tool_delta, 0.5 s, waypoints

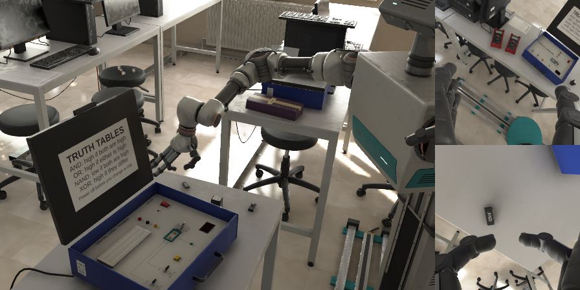R -100 866 1348, -15 99 -3, -87 -15 -46, 27, tips 0 -23 129, 23 100 131, 0 22 130, -23 100 131. L 368 379 624, -73 68 -2, -15 -13 98, 126, tips 0 76 145, 23 -74 147, 0 -74 147, -23 -74 147. Camera 944, 2 49 87, 100 -4 0

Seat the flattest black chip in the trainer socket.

R501498530510504500501t500499500i500503497m500500500r500503497 L500500500
